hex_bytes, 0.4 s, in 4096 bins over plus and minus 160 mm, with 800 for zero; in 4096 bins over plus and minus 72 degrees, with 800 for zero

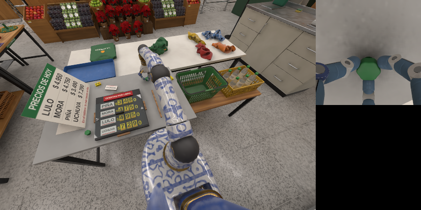R -96 643 703, 1 100 1, -58 0 81, 28, tips 0 -21 147, 20 12 146, -19 11 147. Base. Camera 669, 0 84 55, 100 0 0

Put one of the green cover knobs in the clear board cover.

800800800800800800EC780082A7DA7C37CD7DE8577CF7D3800800800
